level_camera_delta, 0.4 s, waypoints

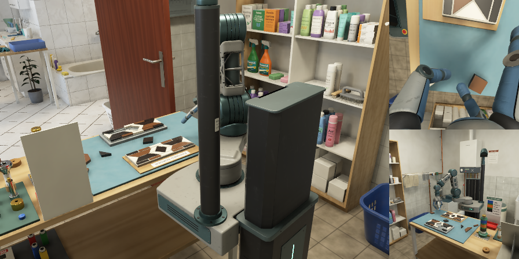R 55 589 1329, -3 100 1, 2 -1 100, 22, tips 0 -21 158, 124 0 138, 0 20 157, -124 0 138. Base. Camera 1510, -1 42 91, 100 3 0

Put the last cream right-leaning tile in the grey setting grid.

R567523477499518496501t500500499i501500500m500500500r500500500 B500500500
